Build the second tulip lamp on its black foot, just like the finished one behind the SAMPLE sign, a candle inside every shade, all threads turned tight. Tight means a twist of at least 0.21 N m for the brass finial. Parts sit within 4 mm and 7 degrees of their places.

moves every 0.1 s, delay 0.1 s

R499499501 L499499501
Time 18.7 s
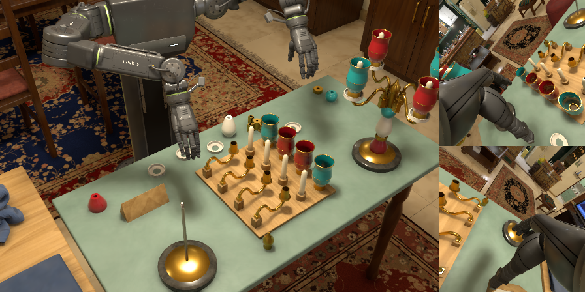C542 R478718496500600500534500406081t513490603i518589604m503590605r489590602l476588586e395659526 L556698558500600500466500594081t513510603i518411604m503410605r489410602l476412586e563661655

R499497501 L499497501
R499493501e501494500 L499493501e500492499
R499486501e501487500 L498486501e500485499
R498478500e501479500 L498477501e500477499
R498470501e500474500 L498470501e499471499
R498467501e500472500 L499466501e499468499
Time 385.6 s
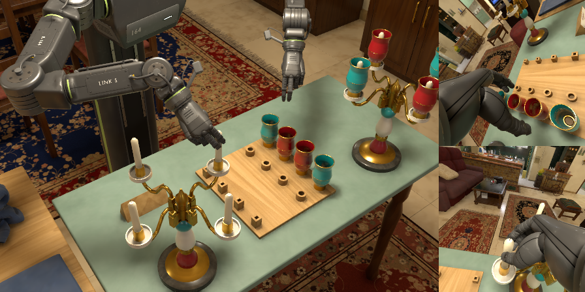C542 R497683458549586515535496406010t513527605i520550605m505550605r491536547l482535543e391654471 L547708544500600500509500600068t513501605i520421606m505421605r492467556l482467550e551652640

hold
Rt500507498m500497499
Rt500503500i500499500m500499500
Rt500499500i500501500m500501500
R499499500t500499500i500501500m500501500
R499492501t500498500i500502500m500502500
R499482501t500498500i500503500m500503500
R499471501t500495500i500506500m500506500r500500501l500500501
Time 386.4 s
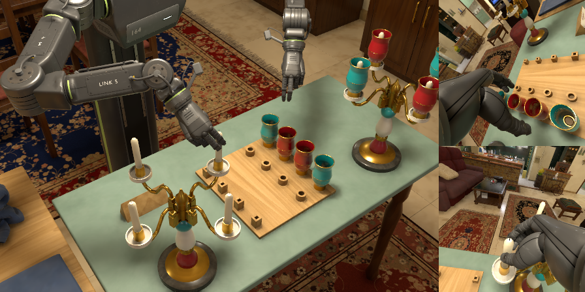C542 R497682458549586515535496406015t513525605i520552606m505552605r491536547l482535543e391654471 L547708544500600500509500600068t513501605i520421606m505421605r492467556l482467550e551652640

R499465501t500493500i500508500m500508500r500498503l501498502
R499466501m500507500r500499502l500499502
R499470501r500499505l501499504e504486498
R499480501l500499504
Rr500500502l500500503
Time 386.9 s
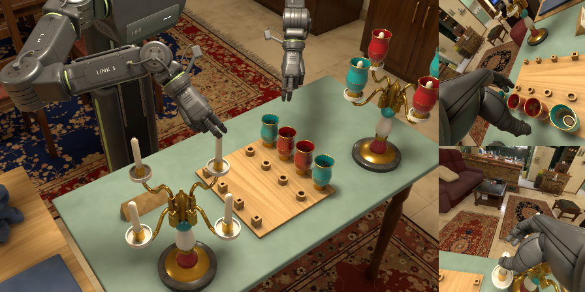C542 R497670459549586515535496406030t513518605i520560606m505561605r491535551l482534546e392649470 L547708544500600500509500600068t513501605i520421606m505421605r492467556l482467550e551652640

Rr500500502l500500501
Rl501500501
hold
Rr500500501
R495495504l500500501
R489486509
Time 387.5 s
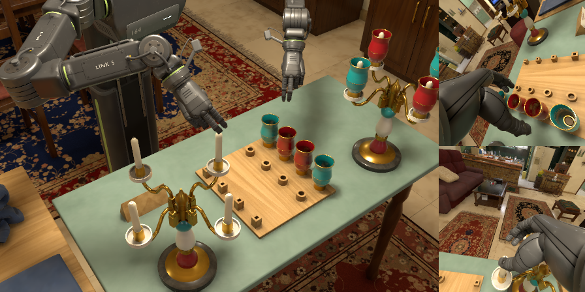C542 R497668459549586515535496406031t513518605i520560606m505561605r491535554l482533549e392648470 L547708544500600500509500600068t513501605i520421606m505421605r492467556l482467550e551652640

R481476516r500499501
R474467522e483482502
R470461525e478472504 Le500502499
R468458527e475465506
R467457528e473463508
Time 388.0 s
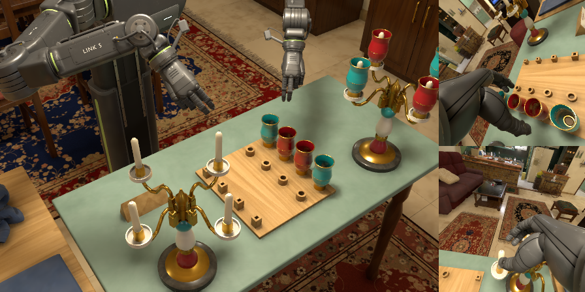C542 R488656466549586514535496406031t513518605i520560606m505561605r491534555l482533550e385640471 L547708544500600500509500600068t513501605i520421606m505421605r492467556l482467550e551652640

R466457528e474462511
R466458528e474464513
R466458528e475466515
R468460526501500501500e477470515
R473465523e482477513
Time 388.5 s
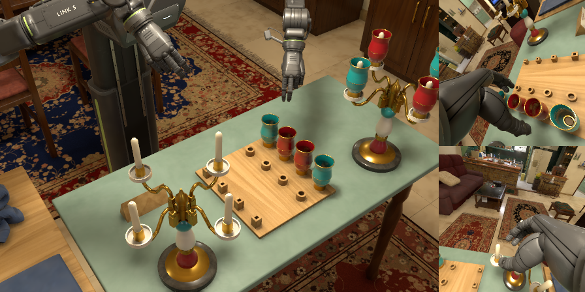C542 R475640477549586514535496406031t513518605i520560606m505561605r491534555l482533550e374627476 L547708544500600500509500600068t513501605i520421606m505421605r492467556l482467550e551652640

R479474517e487484510
R488485511
hold
hold
R499499501
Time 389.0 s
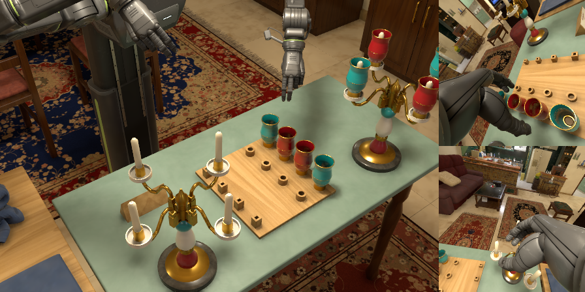C542 R470634481549586515534497406031t513518605i520560606m505561605r491534555l482533550e371623479 L547708544500600500509500600068t513501605i520421606m505421605r492467556l482467550e551652640

hold
hold
hold
R499499501
R499499501
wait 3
R499502502499498501500
R500506502499496502500
R502512503498492505500e504506496
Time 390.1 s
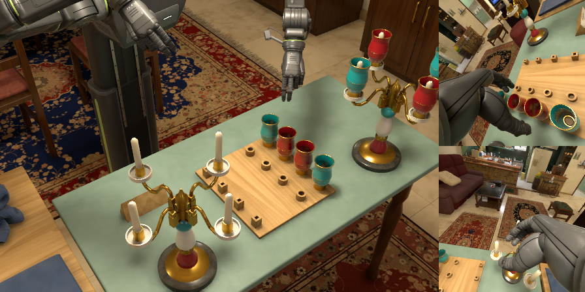C542 R470634481548587515535497407031t513518605i520560606m505561605r491534555l482533550e371623479 L547708544500600500509500600068t513501605i520421606m505421605r492467556l482467550e551652640

R504519505497488507500e507510494
R505526506496483509500e508517492
R505532507496479510500e509521492
R504537509495475511500e509525492
R503541510495472512500e507527492
